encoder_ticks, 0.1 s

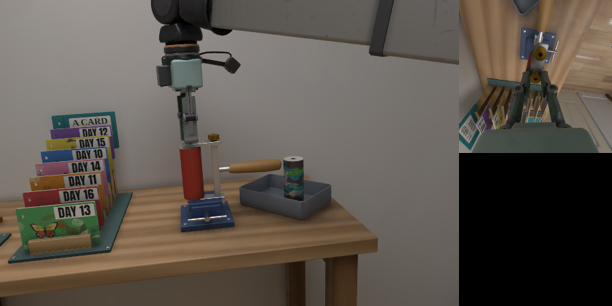R joints -44 101 236 236 0 -100 -57, 705 640 174, 0 0 -100, -98 -20 0, 20. Torso joints 542. Camera 10 642 299, 97 -11 -24, -12 -99 -6
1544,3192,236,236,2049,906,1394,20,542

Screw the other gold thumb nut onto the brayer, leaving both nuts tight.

1543,3192,236,236,2048,906,1832,0,542
